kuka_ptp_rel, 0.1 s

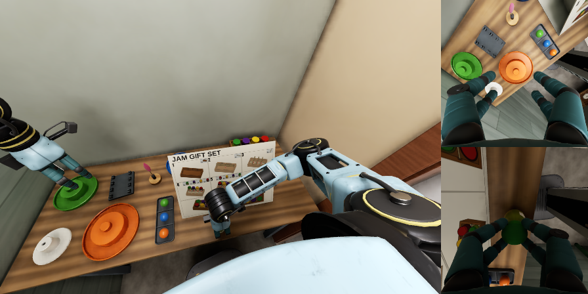R joints 54 37 -101 126 -133 82 101, 255 -76 68, 0 0 -100, -99 10 0, 20, tips 19 -18 131, 19 18 131, -19 19 131, -19 -19 130. L joints 92 61 -81 103 -87 100 -101, 471 279 335, 0 0 -100, -80 -60 0, 59, tips 18 38 131, 19 -38 131, -19 -38 131, -19 38 131. Torso joints 842. Base. Head -22 50. Camera 123 -28 699, 59 -24 -77, -37 -93 0

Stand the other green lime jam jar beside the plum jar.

R: PTP_REL {A1 1.38, A2 0.43, A3 1.86, A4 2.40, A5 2.49, A6 2.23, A7 0.52}
R: GRIP(5.1)
L: GRIP(59.7)
